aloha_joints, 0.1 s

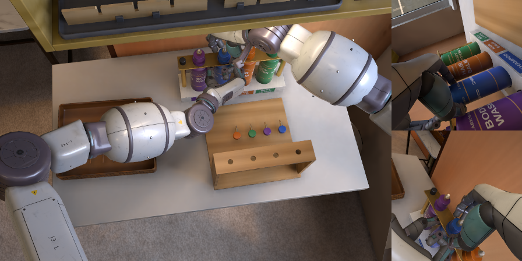R joints 97 38 -72 92 66 -64 18, 834 -79 224, 1 -2 -100, 83 56 -1, 45, tips 21 25 153, 30 91 155, 6 91 154. L joints 110 28 -116 101 -24 -38 37, 832 -79 165, 96 0 -26, 0 100 0, 27, tips 23 -26 153, 22 -91 154, 8 -55 79. Torso joints 481. Base. Camera 263 77 1195, 33 -4 -94, -13 -99 0
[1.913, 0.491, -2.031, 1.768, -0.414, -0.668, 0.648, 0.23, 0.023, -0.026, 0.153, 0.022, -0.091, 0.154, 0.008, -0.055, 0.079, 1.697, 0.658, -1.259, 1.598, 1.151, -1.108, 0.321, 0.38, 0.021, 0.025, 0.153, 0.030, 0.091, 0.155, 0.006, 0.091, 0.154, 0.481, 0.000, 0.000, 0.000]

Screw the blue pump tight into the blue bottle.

[1.911, 0.492, -2.029, 1.766, -0.416, -0.667, 0.651, 0.10, 0.027, -0.063, 0.142, 0.028, -0.055, 0.143, 0.008, -0.055, 0.079, 1.683, 0.638, -1.215, 1.481, 1.441, -1.094, -0.196, 0.38, 0.022, 0.025, 0.153, 0.030, 0.091, 0.154, 0.005, 0.091, 0.155, 0.481, 0.000, 0.000, 0.000]
